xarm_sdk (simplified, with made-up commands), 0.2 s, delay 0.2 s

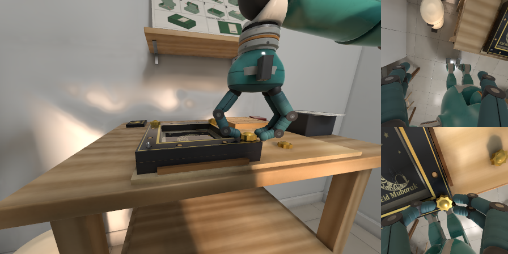R 354 -224 850, 0 -1 -100, -47 -88 1, 30, tips 0 -24 130, 12 22 131, -12 22 131. L 359 192 1069, 0 0 -100, 0 -100 0, 126, tips 0 75 145, 12 -74 147, -12 -74 147. Base. Camera 178 -35 926, 91 -36 -22, -37 -93 0
right.set_servo_cartesian([353.6, -224.1, 850.1, 179.7, 0.0, -28.2])
right.set_gripper_position(200)
right.move_thumb(0.0, -24.3, 130.0)
right.move_index(11.5, 22.5, 130.9)
right.move_middle(-11.5, 22.4, 130.9)
left.set_servo_cartesian([359.3, 192.1, 1069.4, 180.0, 0.0, 0.0])
left.set_gripper_position(850)
left.move_thumb(0.0, 75.1, 145.4)
left.move_index(11.5, -74.0, 146.6)
left.move_middle(-11.5, -74.0, 146.6)
base.move(0.0, 0.0, 0.0)

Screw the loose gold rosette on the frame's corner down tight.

right.set_servo_cartesian([353.7, -224.1, 850.1, 179.7, 0.0, -31.5])
right.set_gripper_position(126)
right.move_thumb(0.0, -18.8, 130.0)
right.move_index(11.5, 17.5, 130.9)
right.move_middle(-11.5, 17.9, 130.9)
left.set_servo_cartesian([359.4, 191.9, 1069.7, 180.0, 0.0, 0.0])
base.move(0.1, 0.0, 0.0)
